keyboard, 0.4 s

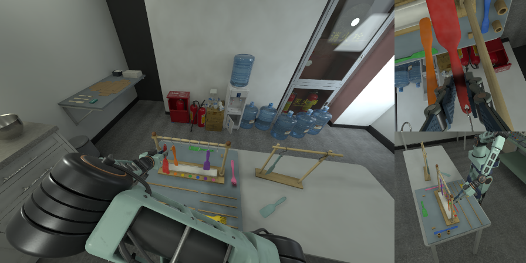R -198 618 493, 14 59 79, -98 0 17, 17. Base. Camera 1598, 0 67 74, 100 0 0

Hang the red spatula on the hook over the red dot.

> d2 f7 w11 i16 l3 x11
